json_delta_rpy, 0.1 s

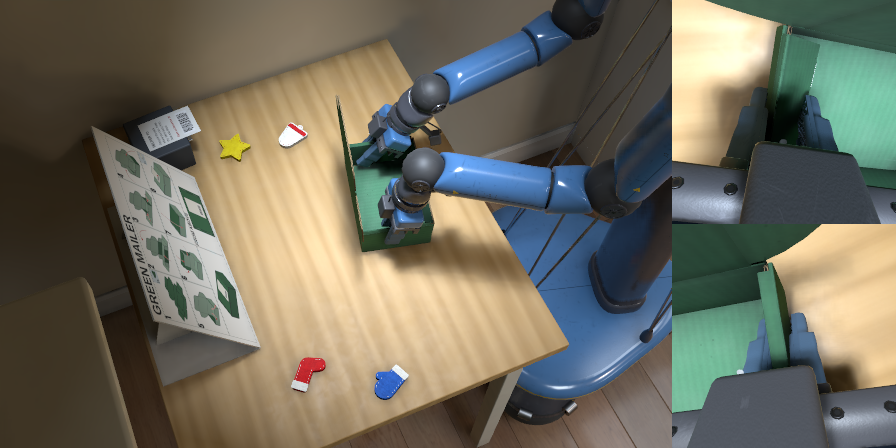R 531 -110 25, 58 2 -81, 4 -100 0, 14. L 502 90 51, 22 -4 -97, 4 -100 5, 29. Base. Camera 656 898 1468, -3 -51 -86, -99 11 -3

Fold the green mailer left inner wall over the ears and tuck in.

{"right": {"grip": 0.12}, "left": {"position": {"x": 6.2, "y": 2.6, "z": -2.8}, "rotation": {"roll": 0.5, "pitch": -5.7, "yaw": 0.1}, "grip": 0.21}}
